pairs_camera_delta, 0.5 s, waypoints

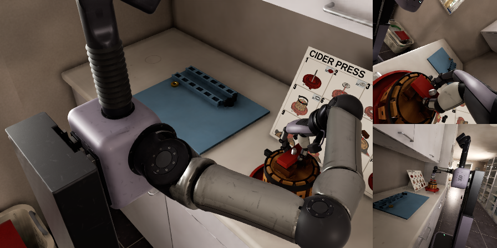R 263 70 990, 6 77 63, -62 -47 63, 26, tips 13 20 104, 20 58 105, 5 58 105, -9 36 47. Base. Camera 868, -7 -78 -63

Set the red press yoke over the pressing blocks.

position x=+1 y=+8 z=+6 grip=-15 thumb thumb_x=+1 thumb_y=+6 thumb_z=-1 index index_x=+0 index_y=-3 index_z=-1 middle middle_x=+0 middle_y=-3 middle_z=-1 ring ring_x=+0 ring_y=+0 ring_z=+0 | base forward=+0 left=+0 turn_left=+0.0
